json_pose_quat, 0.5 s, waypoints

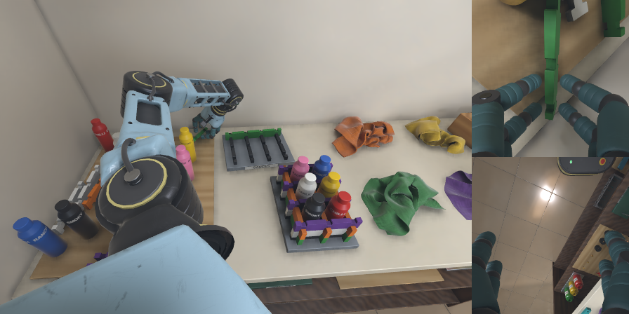R 378 -285 1163, 0 0 -100, 0 100 0, 112, tips 19 -66 131, 19 66 131, -19 66 131, -19 -66 131. L 287 727 935, -37 41 -83, -47 69 55, 18, tips 18 18 131, 19 -17 131, -19 -17 131, -19 17 131. Base. Head 62 45. Camera 90 73 1453, 33 63 -70, 88 -47 0
{"right": {"position": [0.378, -0.285, 1.163], "rotation": [0.001, -0.001, -1.000, 0.000], "gripper": 0.112, "thumb": [0.019, -0.066, 0.131], "index": [0.019, 0.066, 0.131], "middle": [-0.019, 0.066, 0.131], "ring": [-0.019, -0.066, 0.131]}, "left": {"position": [0.287, 0.727, 0.935], "rotation": [0.117, 0.289, -0.913, -0.264], "gripper": 0.018, "thumb": [0.018, 0.018, 0.131], "index": [0.019, -0.017, 0.131], "middle": [-0.019, -0.017, 0.131], "ring": [-0.019, 0.017, 0.131]}, "base": [0.000, 0.000, 0.000], "head": [1.084, 0.779]}

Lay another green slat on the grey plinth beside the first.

{"right": {"position": [0.379, -0.284, 1.163], "rotation": [0.001, -0.001, -1.000, -0.001]}, "left": {"position": [0.278, 0.738, 0.915], "rotation": [0.118, 0.289, -0.912, -0.265], "gripper": 0.019, "middle": [-0.019, -0.018, 0.131], "ring": [-0.019, 0.018, 0.131]}}
